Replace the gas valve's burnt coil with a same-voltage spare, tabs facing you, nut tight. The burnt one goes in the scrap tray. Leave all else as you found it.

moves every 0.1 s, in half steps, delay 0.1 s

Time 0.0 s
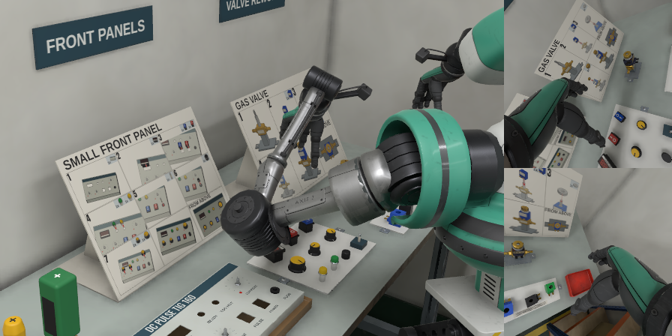C524 R616632639499600500477500597096t515488623i521606624m504606625r487607622l472604602e696618587 L537645593501600500523500403096t515512623i521394624m504394625r487393622l472396602e506646510

hold
B500501504
B501503513
B503506525
B504508538
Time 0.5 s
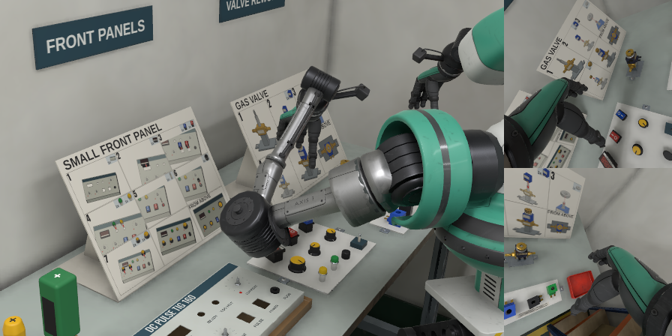C524 R612632639499600500475499597096t515488623i521606624m504606625r487607622l472604602e694618588 L534644591500600500525500403096t515512623i521394624m504394625r487393622l472396602e506646508

B505511550
B506514560
B506516568
B506517575
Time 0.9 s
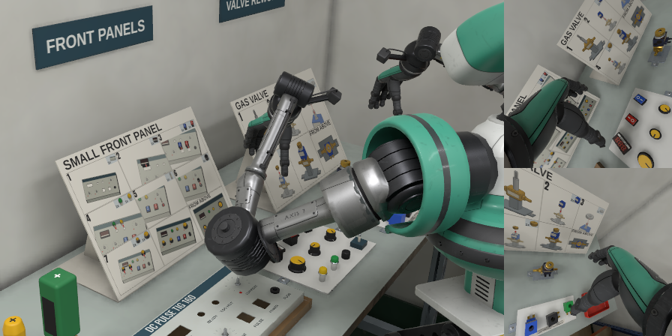C524 R584633636499600500460500592096t515488623i521606624m504606625r487607622l472604602e675618598 L514645578500600500540500408096t515512623i521394624m504394625r487393622l472396602e500646493

R499498497 B507517579
B507518580
B507518578
L501498498 B507517575
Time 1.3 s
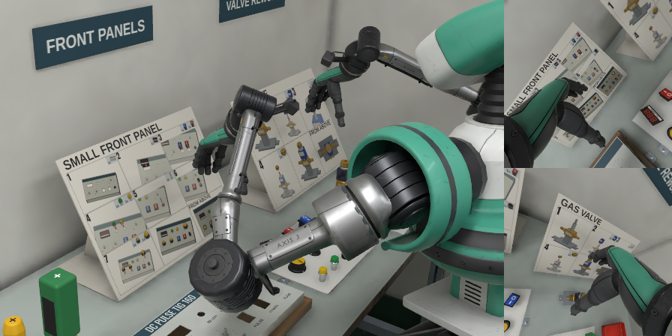C524 R541633622499600500439500579096t515488623i521606624m504606625r487607622l472604602e635618608 L488645548501600500561500421096t515512623i521394624m504394625r487393622l472396602e495646459

B507515570
B506514562
B505512552
B504509541
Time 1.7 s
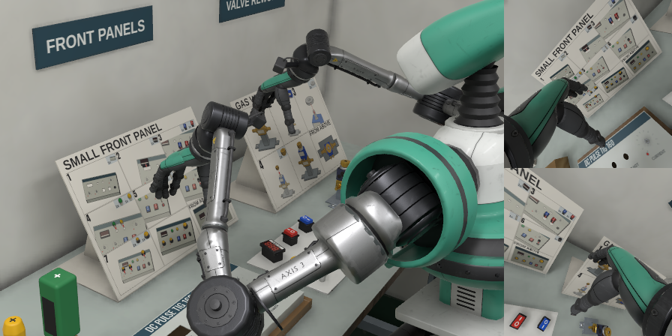C524 R515632607500600500426500568096t515488623i521606624m504606625r487607622l472604602e613618610 L475645525501600501574500432096t515512623i521394624m504394625r487393622l472396602e497646442

B503506529
B501504515
hold
hold
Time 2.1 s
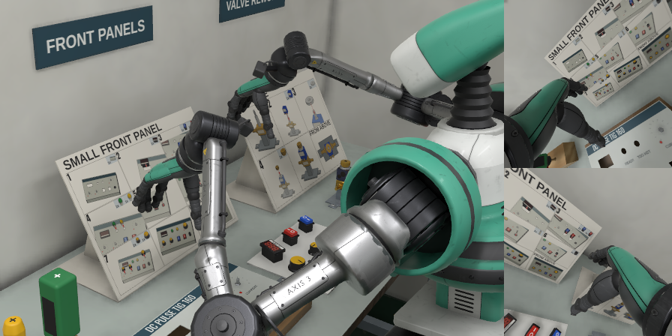C524 R504633599500600500422500562096t515488623i521606624m504606625r487607622l472604602e599618609 L470645515501600501578500438096t515512623i521394624m504394625r487393622l472396602e499646431

hold
hold
hold
hold
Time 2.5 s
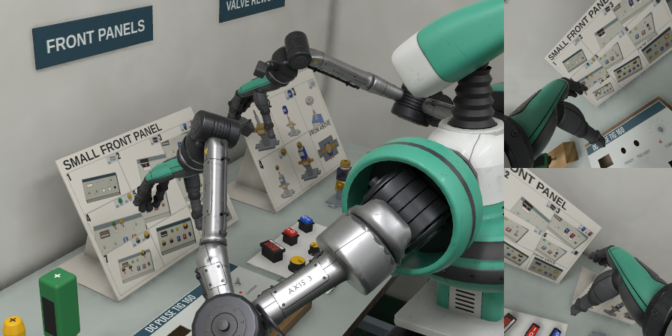C524 R505632600499600500422500562096t515488623i521606624m504606625r487607622l472604602e599618609 L471645515500600501578500438096t515512623i521394624m504394625r487393622l472396602e499646431

hold
hold
Ri499500500m500491500r500498500
Ri497500500m500470494r500475500l501490505
Ri495500500m501447474r501445484l504460505
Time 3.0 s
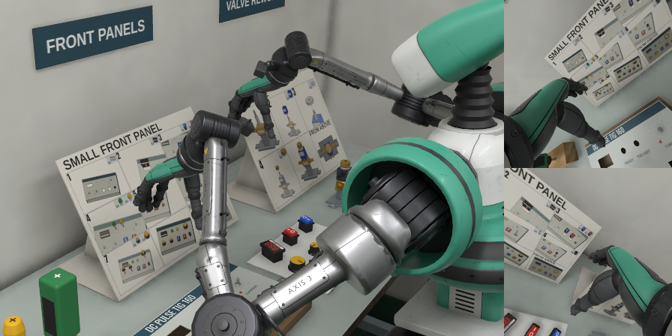C524 R505632600499600500422500562096t515488623i520606624m504594625r487600622l472603603e599618609 L471645515500600501578500438096t515512623i521394624m504394625r487393622l472396602e499646431

Ri495500500m502449453r502441459l507438484
Rm502470457r502462446l506448457
Rr502487462l503475456
Rl500497475
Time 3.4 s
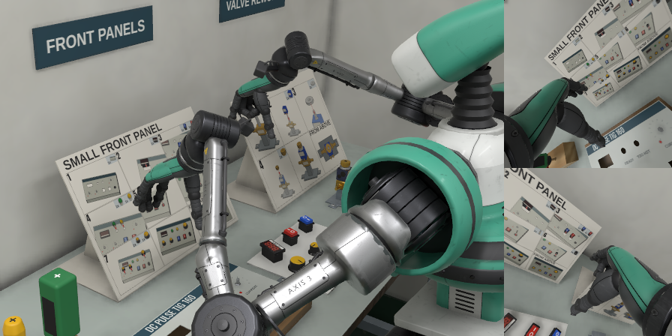C524 R505632600499600500422500562072t515488623i515605624m506544579r489541575l479538577e599618609 L471645515500600501578500438096t515512623i521394624m504394625r487393622l472396602e499646431

Rm500499498r500500496l500500493
Rr500500498l501500498
Rl501500498
hold
Rl500500498
hold
Rl500500499
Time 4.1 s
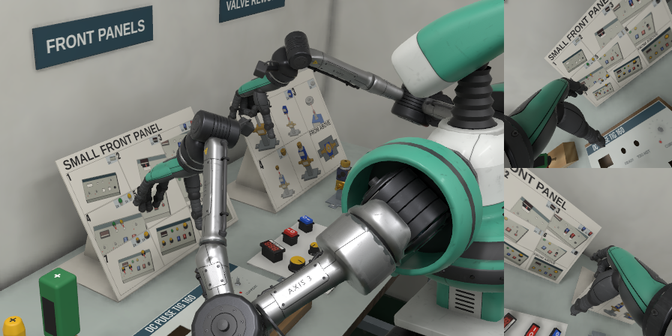C524 R505632600499600500422500562072t515488623i515605624m506543575r490540566l479539560e599618609 L471645515500600501578500438096t515512623i521394624m504394625r487393622l472396602e499646431

Rl500501499
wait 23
R509502506500520500500t500505502i500490502
R521504512500542500500t500510502i500484502
R533506519500568500500t500511501i500484501e492486498
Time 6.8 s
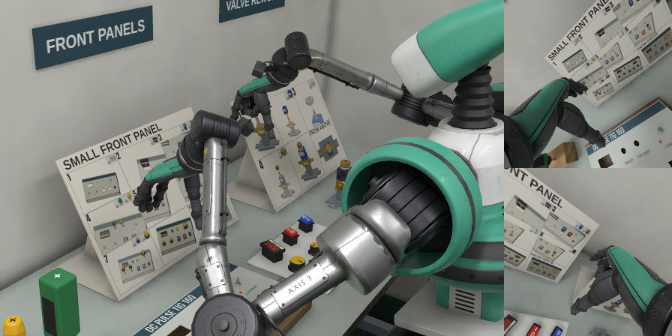C524 R506633601499600500428500569066t515490624i515600625m506543575r490540566l479539560e599618608 L471645515500600501578500438096t515512623i521394624m504394625r487393622l472396602e499646431

R542510525500586500500t500512500i500489500e490456500
R545510530500598500500t500510500i500496500e490430500
R547510533502604499500t500511500i500495500e487420495
R549512532501604497500t500505500i500494500m500500499e481414486
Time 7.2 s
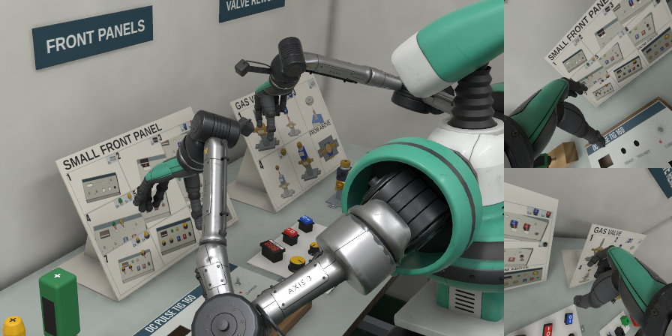C524 R515636606499600500491500600043t515506625i515586626m506543575r490540566l479539560e597606608 L471645515500600501578500438096t515512623i521394624m504394625r487393622l472396602e499646431

R549510532501604497500t501520499i502477497m500500497r500500498l500500498e482402478
R550508533500606500500t500501500i500499500m500501500r499500500l501500500e482402474
R553508534500608500500t500499500m500500501r500500501e482418467
R553510534499606498500r500500501l500500501e478440469
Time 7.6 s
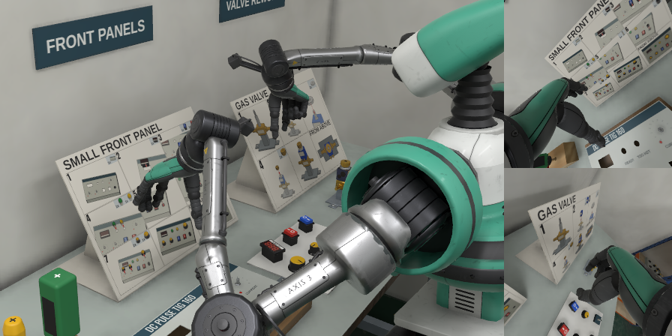C524 R526639613499600500561501579032t516514625i516578625m506544574r490540566l479539559e594588603 L471645515501600501578500438096t515512623i521394624m504394625r487393622l472396602e499646431

R550506533499606498500e479458473
R550510533499606498500e482472478
R549508532500604500500e488482486
R549510532500604500500e499494496
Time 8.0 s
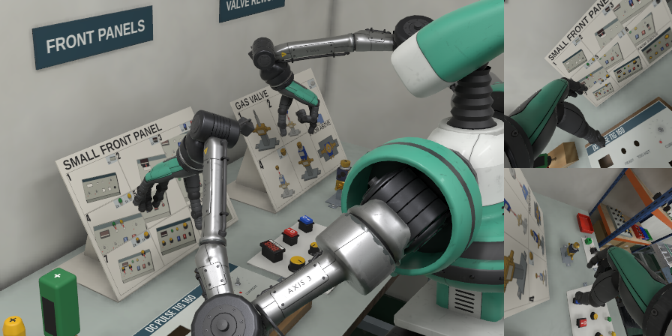C524 R534641619499600500597501524037t515511625i515582626m506543574r490540566l478539560e592582600 L471645515500600501578500438096t515512623i521394624m504394625r487393622l472396602e499646431

R549510532500604500500e512504506
R550512533500604500500e525514519
R552512532500604500500e539518529
R552512532500604500500e558526538
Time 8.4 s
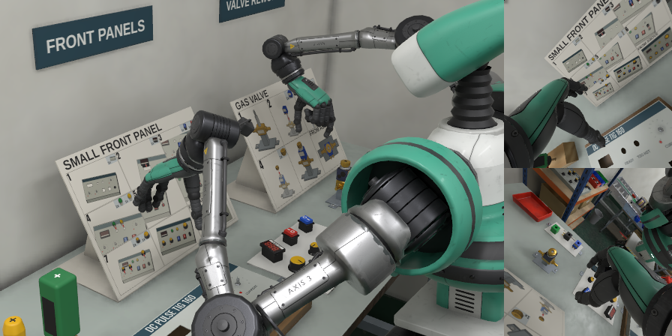C524 R546643626499600501583501444037t515511625i515582626m506543574r490540566l478539560e596583602 L471645515500600501578500438096t515512623i521394624m504394625r487393622l472396602e499646431

R551512531498602501500e575528541
R551512531498602501500e591530539
R551512531500604500500e602526534
R551512531500604500500e618528526
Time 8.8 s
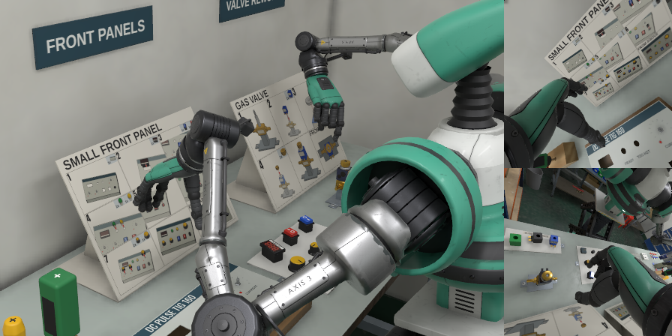C524 R555645632500600500532500405037t515511625i515582626m506543574r490540566l478539560e608587609 L471645515500600501578500438096t515512623i521394624m504394625r487393622l472396602e499646431

R551510531501604502500e623530519
R545518527500604500500e625532505
R538524523500604500500e626542495
R526532516501604502500
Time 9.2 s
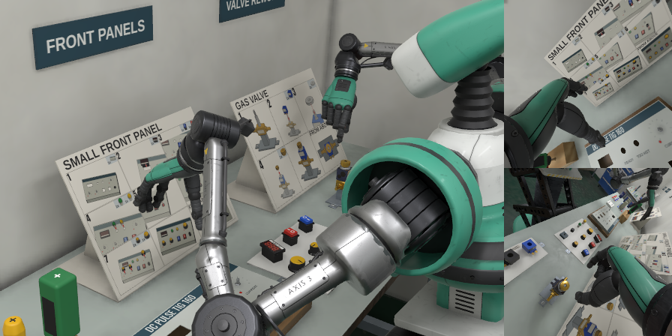C524 R564649638500600500458500409037t515511625i515582626m506543574r490540566l478539560e632594612 L471645515500600501578500438096t515512623i521394624m504394625r487393622l472396602e499646431

R516542509501600502500
R505542504501590502500
R500540500501576502500
R499530498501554502500
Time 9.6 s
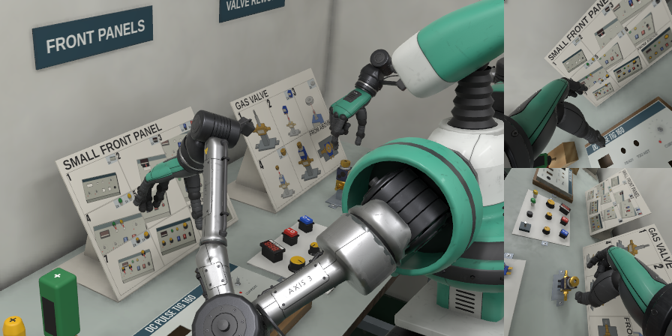C524 R567658640500600499408500462037t515511625i515582626m506543574r490540566l478539560e657604607 L471645515500600501578500438096t515512623i521394624m504394625r487393622l472396602e499646431

R499520498501536502500
R500510500503518501500
hold
hold
